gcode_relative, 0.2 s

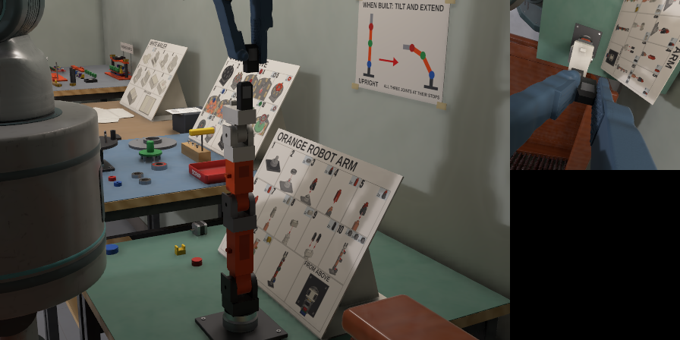R 384 -167 464, 4 1 -100, 100 2 4, 19. Base. Camera -67 -1065 567, 43 86 -27, 89 -45 0

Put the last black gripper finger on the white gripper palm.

G91 G1 X-12.3 Y2.0 Z-1.9 A0.6 B0.4 C-0.5 S0.0
